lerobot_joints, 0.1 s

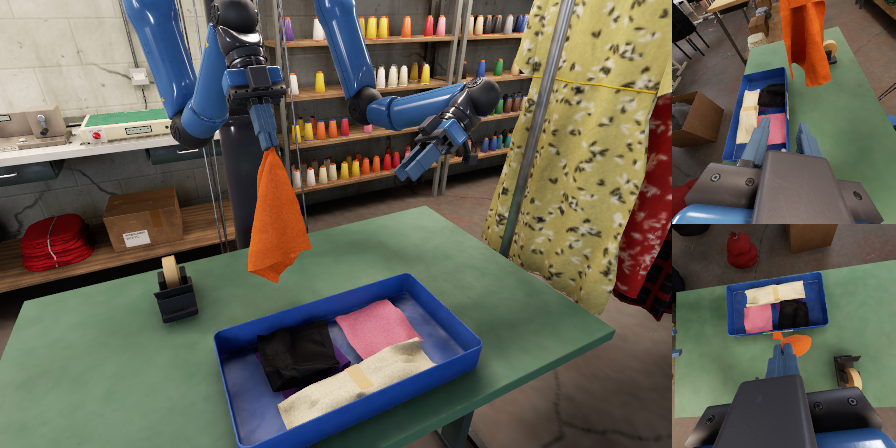R joints -24 11 132 -11 -112 13, 494 -77 360, 52 4 -85, 7 -100 0, 2. L joints 19 18 90 60 -109 -107, 540 185 277, 11 -82 -56, -92 12 -36, 39. Torso joints 806. Base. Camera 1112 -232 548, -79 36 -49, 42 91 -1
{"right_j1.pos": -23.6, "right_j2.pos": 10.5, "right_j3.pos": 132.1, "right_j4.pos": -10.7, "right_j5.pos": -112.2, "right_j6.pos": 12.8, "right_grip.pos": 2, "left_j1.pos": 19.4, "left_j2.pos": 18.1, "left_j3.pos": 90.1, "left_j4.pos": 59.6, "left_j5.pos": -109.4, "left_j6.pos": -106.6, "left_grip.pos": 42, "t1.pos": 806.4, "forward.pos": 0.0, "left.pos": 0.0, "turn_left.pos": 0.0}

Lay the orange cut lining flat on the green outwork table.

{"right_j1.pos": -23.9, "right_j2.pos": 10.3, "right_j3.pos": 131.9, "right_j4.pos": -11.1, "right_j5.pos": -112.4, "right_j6.pos": 12.8, "right_grip.pos": 4, "left_j1.pos": 18.1, "left_j2.pos": 18.3, "left_j3.pos": 85.6, "left_j4.pos": 60.1, "left_j5.pos": -110.6, "left_j6.pos": -105.7, "left_grip.pos": 42, "t1.pos": 806.4, "forward.pos": 0.0, "left.pos": 0.1, "turn_left.pos": 0.0}
